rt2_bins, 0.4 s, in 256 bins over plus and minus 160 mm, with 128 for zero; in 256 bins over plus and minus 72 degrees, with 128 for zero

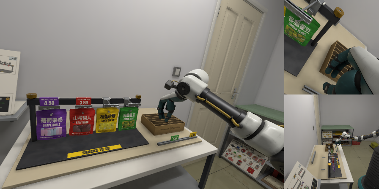R 504 -552 1002, 1 0 -100, 90 -43 1, 17, tips 15 31 124, 24 62 125, 6 63 125, -10 40 66, -22 39 60. Base. Camera 280 -29 1230, 56 -80 -24, -79 -60 14

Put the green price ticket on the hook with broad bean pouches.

0 100 79 83 128 129 128 211 128 128 128 128 128 128 128 128 128 128 128 128 128 128 128 128 128 128
